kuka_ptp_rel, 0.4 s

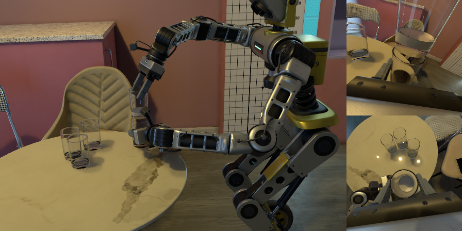R joints 103 -16 -97 50 -98 68 -130, 569 169 927, 51 18 -84, 34 -94 0, 63. L joints 31 32 -21 73 107 -61 105, 569 161 784, 40 -88 -25, -91 -41 0, 60. Torso joints 281. Camera 499 1330 1287, -4 -93 -36, -100 5 -3

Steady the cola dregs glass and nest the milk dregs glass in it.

R: PTP_REL {A1 -0.26, A2 -0.14, A3 -0.11, A4 -0.38, A5 -0.08, A6 -0.20, A7 -0.20}
R: GRIP(53.1)
L: GRIP(51.9)
